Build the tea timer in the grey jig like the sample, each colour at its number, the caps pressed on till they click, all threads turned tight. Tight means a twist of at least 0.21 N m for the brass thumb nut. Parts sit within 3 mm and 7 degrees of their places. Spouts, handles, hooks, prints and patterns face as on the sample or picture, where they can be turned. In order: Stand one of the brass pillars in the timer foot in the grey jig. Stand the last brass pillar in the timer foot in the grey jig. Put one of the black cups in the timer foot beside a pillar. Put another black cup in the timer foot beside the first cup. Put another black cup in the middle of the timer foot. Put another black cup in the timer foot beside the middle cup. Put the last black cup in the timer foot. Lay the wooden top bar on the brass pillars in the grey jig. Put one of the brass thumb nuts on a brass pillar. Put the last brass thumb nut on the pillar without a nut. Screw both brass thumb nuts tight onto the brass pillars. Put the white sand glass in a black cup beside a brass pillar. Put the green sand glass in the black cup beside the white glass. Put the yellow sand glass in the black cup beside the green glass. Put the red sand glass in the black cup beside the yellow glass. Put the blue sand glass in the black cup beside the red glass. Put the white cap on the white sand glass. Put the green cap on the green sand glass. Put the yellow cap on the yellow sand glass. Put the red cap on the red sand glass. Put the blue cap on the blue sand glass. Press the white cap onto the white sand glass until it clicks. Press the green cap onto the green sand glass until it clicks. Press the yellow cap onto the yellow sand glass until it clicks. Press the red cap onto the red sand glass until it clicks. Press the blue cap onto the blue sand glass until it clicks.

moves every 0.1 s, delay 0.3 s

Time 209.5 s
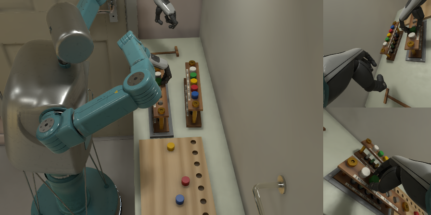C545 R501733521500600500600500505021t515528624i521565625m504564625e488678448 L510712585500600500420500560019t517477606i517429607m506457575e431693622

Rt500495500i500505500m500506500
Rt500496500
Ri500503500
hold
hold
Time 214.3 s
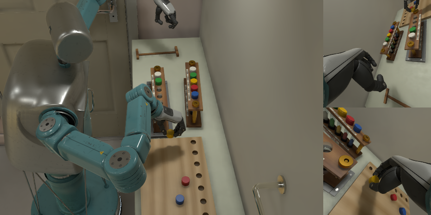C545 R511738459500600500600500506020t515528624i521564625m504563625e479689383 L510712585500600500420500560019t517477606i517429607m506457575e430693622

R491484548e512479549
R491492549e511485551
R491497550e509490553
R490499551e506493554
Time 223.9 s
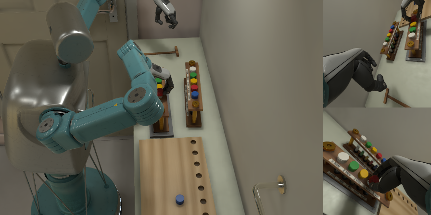C545 R502730502500600500600500506021t515528624i522564625m504564626e490676429 L510712585500600500420500560019t517477606i517429607m506457575e431693622

Ri500501500m500502500
Rt500498500i500502500m500502500
Rt500498500i500502500m500503500
Rt500495500i500505500m500506500
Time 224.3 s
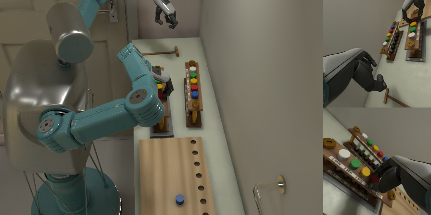C545 R502733502500600500600500506023t515527625i522565626m504565626e491677429 L510712585500600500420500560019t517477606i517429607m506457575e431693622

hold
Rt500498500
hold
Ri499500500m500500499
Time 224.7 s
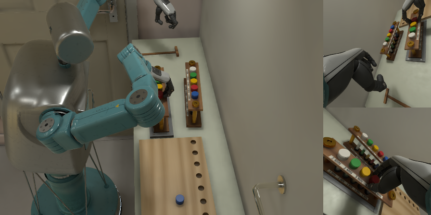C545 R502733502500600500600500506029t515525624i522568626m504568626e491677429 L510712585500600500420500560019t517477606i517429607m506457575e431693622

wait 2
R501487496500501499500t500498500i500502500m500501500
R502477489500503499500
R504481472500507500500
R507492457500510500500m500501500
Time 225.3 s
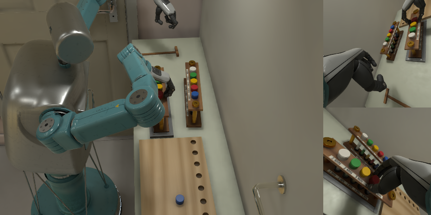C545 R502733502500600500600500506034t515523624i521571626m504571625e491677429 L510712585500600500420500560019t517477606i517429607m506457575e431693622

R509498449500511500500e493499456
R508500448500511500500e490500456
R508501448500512501500
R508502448499512501500
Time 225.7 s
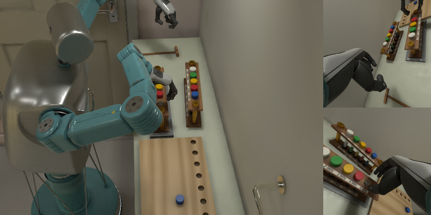C545 R504727489501600500600499495037t515521624i521573626m504573625e489675419 L510712585500600500420500560019t517477606i517429607m506457575e431693622

R509503448499512500500
R508505448499512500500
R508507449500512500500e480510462
R508509449500511500500
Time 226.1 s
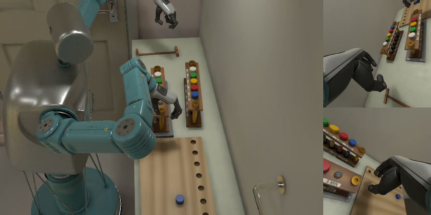C545 R507727466500600501598500478037t515521624i521573626m504573625e484677400 L510712585500600500420500560019t517477606i517429607m506457575e431693622

R508511449499511500500
R508514450499511500500
R509516451500512500500
R508517451500512500500
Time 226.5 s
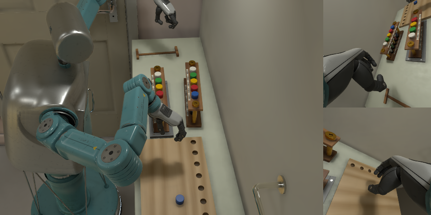C545 R511730444500600501592500462037t515521624i521573626m504573625e475682383 L510712585500600500420500560019t517477606i517429607m506457575e431693622

R508518451499511500500e474518475
R508519452499511500500e474516478
R508519452500511500500e474516481
R507519454500510500500
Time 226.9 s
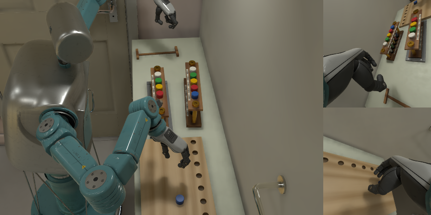C545 R514737423500600501585500447037t515521624i521573626m504573625e465691370 L510712585500600500420500560019t517477606i517429607m506457575e431693622

R505519466500507500500
R503519480499505499500
R502512491
hold
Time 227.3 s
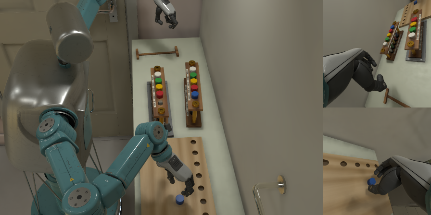C545 R517745404500600501576501435037t515521624i521573626m504573625e454698362 L510712585500600500420500560019t517477606i517429607m506457575e431693622

R500501500
hold
hold
R500506501500500501500
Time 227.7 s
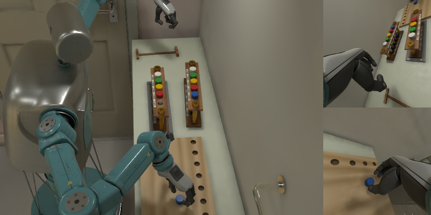C545 R517749400501600500574499432037t515521624i521573626m504573625e451701360 L510712585500600500420500560019t517477606i517429607m506457575e431693622

R500511502t500503500i500496500m500498500
R501514502t500509500i500494500m500492500
R501513501t500507500i500494500m500490500
R500508500i500494500m500495500
